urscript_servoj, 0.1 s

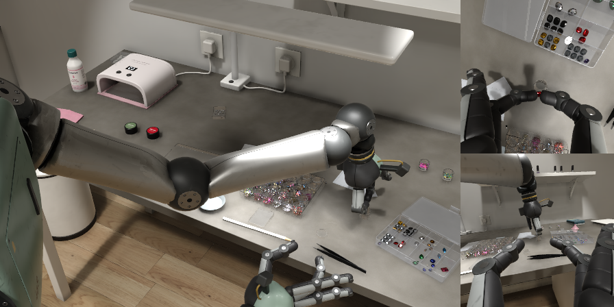R joints 26 20 -83 93 46 -2 119, 553 112 91, 81 56 18, 57 -82 -1, 40, tips 0 -30 145, 23 99 133, 0 28 146, -23 99 133. L joints 51 -1 -1 52 33 -89 16, 759 262 38, 23 0 -97, -65 -74 -15, 3, tips 0 13 128, 23 -89 140, 0 -7 130, -23 -89 140. Torso joints 654. Camera 283 -529 860, 17 78 -60, 97 -24 -4
servoj([0.4542, 0.3412, -1.4463, 1.6254, 0.8085, -0.0296, 2.0784]) # right
rq_move(174) # right
set_thumb([0.000, -0.030, 0.145]) # right
set_index([0.023, 0.099, 0.133]) # right
set_middle([0.000, 0.028, 0.146]) # right
set_ring([-0.023, 0.099, 0.133]) # right
servoj([0.8824, -0.0194, -0.0183, 0.9074, 0.5744, -1.5578, 0.2868]) # left
rq_move(250) # left
set_thumb([0.000, 0.013, 0.128]) # left
set_index([0.023, -0.089, 0.140]) # left
set_middle([0.000, -0.007, 0.130]) # left
set_ring([-0.023, -0.089, 0.140]) # left
set_torso([0.654])

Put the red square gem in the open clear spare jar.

rq_move(173) # right
set_thumb([0.000, -0.030, 0.144]) # right
set_index([0.023, 0.102, 0.129]) # right
set_ring([-0.023, 0.102, 0.129]) # right
servoj([0.9905, -0.0186, -0.0005, 0.6860, 0.5252, -1.5485, 0.3243]) # left
rq_move(255) # left
set_thumb([0.000, 0.011, 0.127]) # left
set_index([0.023, -0.093, 0.137]) # left
set_middle([0.000, -0.004, 0.128]) # left
